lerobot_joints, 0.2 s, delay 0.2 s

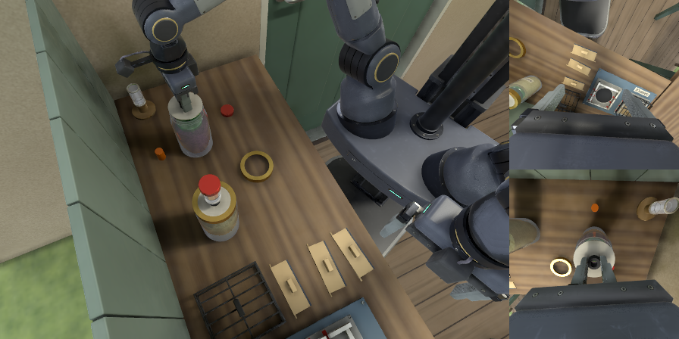R joints 14 20 -8 81 -17 73 -4, 456 -426 192, 0 0 -100, -23 -97 0, 23. L joints -25 17 1 82 -18 90 28, 427 126 310, 0 0 -100, 0 100 0, 110. Torso joints 503. Base. Camera 662 9 764, -32 -31 -90, -72 70 1
{"right_j1.pos": 13.8, "right_j2.pos": 19.7, "right_j3.pos": -8.2, "right_j4.pos": 80.6, "right_j5.pos": -16.6, "right_j6.pos": 73.2, "right_j7.pos": -4.0, "right_grip.pos": 21, "left_j1.pos": -25.1, "left_j2.pos": 17.2, "left_j3.pos": 1.3, "left_j4.pos": 82.1, "left_j5.pos": -18.3, "left_j6.pos": 89.9, "left_j7.pos": 27.9, "left_grip.pos": 100, "t1.pos": 503.4, "forward.pos": 0.0, "left.pos": 0.0, "turn_left.pos": 0.0}

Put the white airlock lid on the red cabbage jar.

{"right_j1.pos": 14.2, "right_j2.pos": 20.2, "right_j3.pos": -8.3, "right_j4.pos": 81.8, "right_j5.pos": -16.5, "right_j6.pos": 71.2, "right_j7.pos": -3.9, "right_grip.pos": 0, "left_j1.pos": -25.1, "left_j2.pos": 17.2, "left_j3.pos": 1.3, "left_j4.pos": 82.1, "left_j5.pos": -18.3, "left_j6.pos": 89.9, "left_j7.pos": 27.9, "left_grip.pos": 100, "t1.pos": 503.4, "forward.pos": 0.0, "left.pos": 0.1, "turn_left.pos": 0.0}
